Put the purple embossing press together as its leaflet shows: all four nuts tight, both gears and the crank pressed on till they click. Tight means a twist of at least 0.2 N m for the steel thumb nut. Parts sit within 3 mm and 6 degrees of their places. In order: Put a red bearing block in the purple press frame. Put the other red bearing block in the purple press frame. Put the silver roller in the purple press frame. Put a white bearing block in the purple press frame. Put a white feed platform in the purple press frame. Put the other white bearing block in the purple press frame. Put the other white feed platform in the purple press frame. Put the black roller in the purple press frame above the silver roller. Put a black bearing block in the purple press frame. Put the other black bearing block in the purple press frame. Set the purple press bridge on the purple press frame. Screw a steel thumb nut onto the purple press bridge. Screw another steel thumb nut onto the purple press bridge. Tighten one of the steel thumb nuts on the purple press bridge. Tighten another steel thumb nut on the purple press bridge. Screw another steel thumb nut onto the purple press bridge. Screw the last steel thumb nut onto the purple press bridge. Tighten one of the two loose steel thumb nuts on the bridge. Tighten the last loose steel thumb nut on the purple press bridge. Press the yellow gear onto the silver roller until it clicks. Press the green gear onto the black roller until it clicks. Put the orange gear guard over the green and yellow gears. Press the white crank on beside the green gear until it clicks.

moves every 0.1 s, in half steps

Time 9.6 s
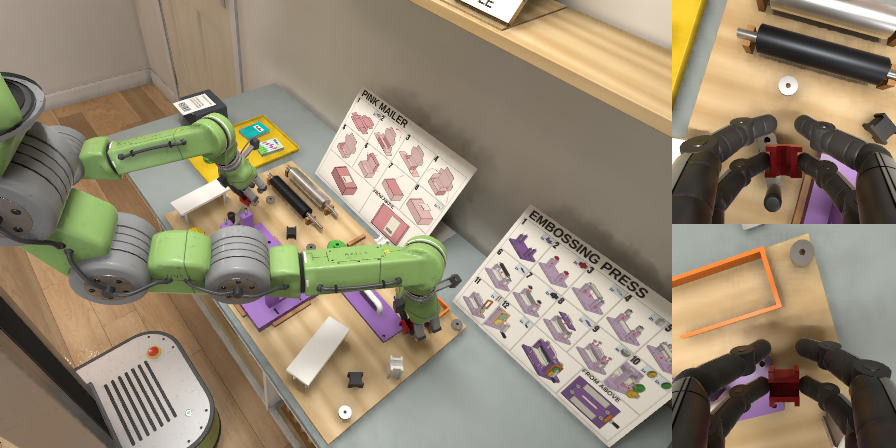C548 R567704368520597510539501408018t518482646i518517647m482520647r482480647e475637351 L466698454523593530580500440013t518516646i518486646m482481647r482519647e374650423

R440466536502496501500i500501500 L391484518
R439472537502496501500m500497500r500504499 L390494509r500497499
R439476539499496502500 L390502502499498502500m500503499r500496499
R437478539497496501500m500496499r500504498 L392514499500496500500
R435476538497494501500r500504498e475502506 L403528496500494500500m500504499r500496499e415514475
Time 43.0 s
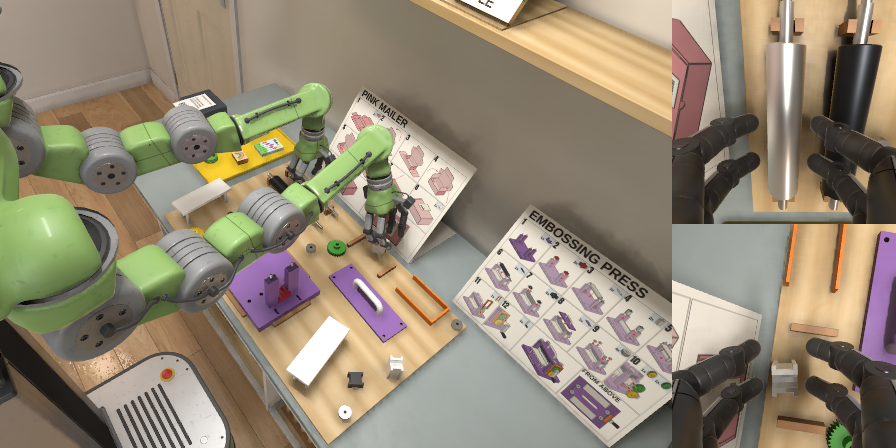C548 R556701425528593475434500425036t518474646i518526647m482526646r482474647e486645383 L504705479499600499422499438041t518529647i518471647m482471646r482529647e438643440

R496498494
hold
hold
R497514497 L496518499
R497528497501500498500 L496536499503498499500
R497530497 L496538499
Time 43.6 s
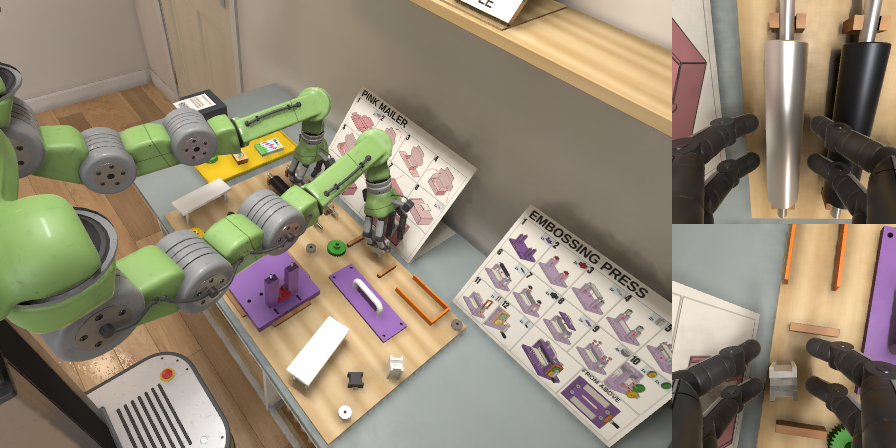C548 R556704425528593475433500425036t518474646i518526647m482526646r482474647e486646383 L504708479500600500422500438041t518529647i518471647m482471646r482529647e438646440

R496524499 L497528497
R497512497 L497512497
R495504496
hold
hold
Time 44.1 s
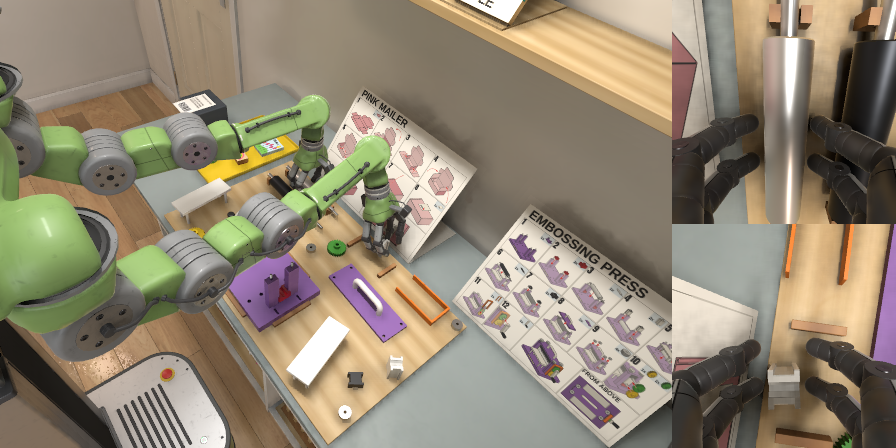C548 R556708425528593475433500425036t518474646i518526647m482526646r482474647e486648383 L504712479500600500422500437041t518529647i518471647m482471646r482529647e437648439

hold
hold
R497496497 L495498496
hold
hold
L497498497
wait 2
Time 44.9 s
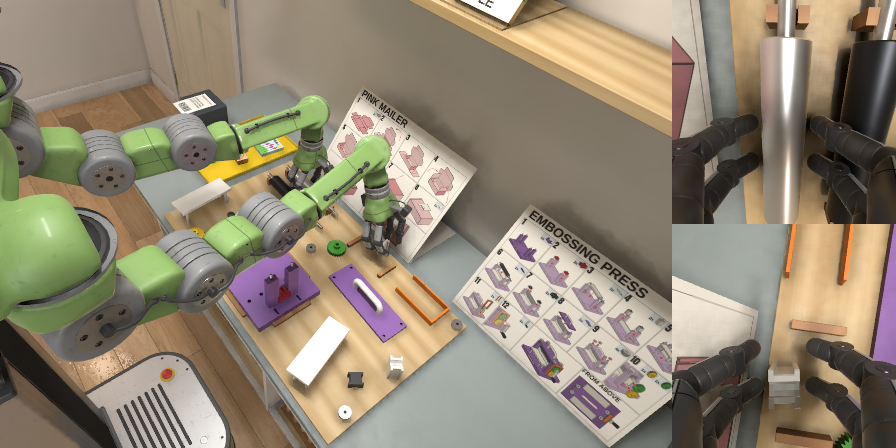C548 R556707425528593475433500425036t518474646i518526647m482526646r482474647e486648383 L504712479500600500422500437041t518529647i518471647m482471646r482529647e437648439

R497500497t500505500i500494500m500495500r500505500 L497500497t500494500i500505500m500505500r500495500
hold
R495500496t500505500i500494500m500495500r500505500 L496500499t500494500i500505500m500505500r500495500
Rt500504500i500496500m500495500r500505500 Lt500496500i500501500m500499500r500495500
Rt500508498i500488496m500489497r500512496 Lt500492497i500510497m500509497r500491497
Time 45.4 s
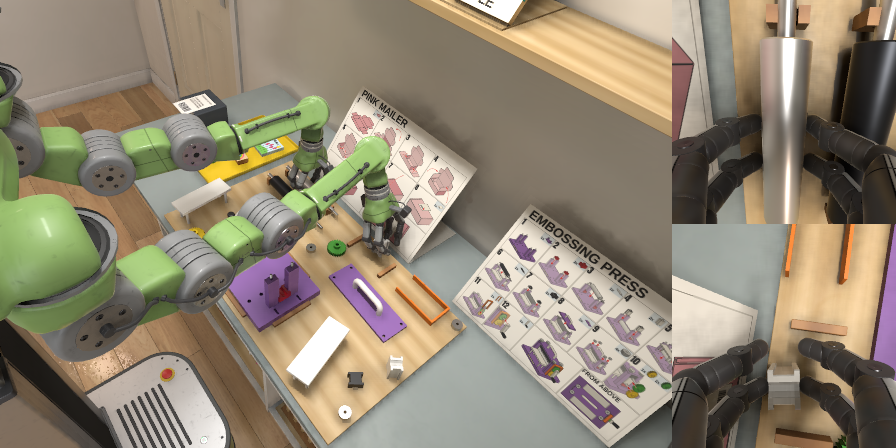C548 R555708425528593475433500425023t518480646i518520647m482520646r482479647e486648383 L504713479500600500422500437033t518524647i518475647m482475647r482524647e437648439

R497494497t500502500i500498500m500498500r500502500 Lt500479491i500529488m500529488r500472488
R497482497t500505498i500492497m500491497r500510497 Lt500469484i500543476m500543477r500459477
R497466497t500498501i500504501m500499500r500501500 L498492499t500469484i500544476m500543476r500459477
R497458497i500504501m500498500r500502500 L496468499i500542477m500542478
R496458494 L496438499498500499500t500470485m500541478r500461478
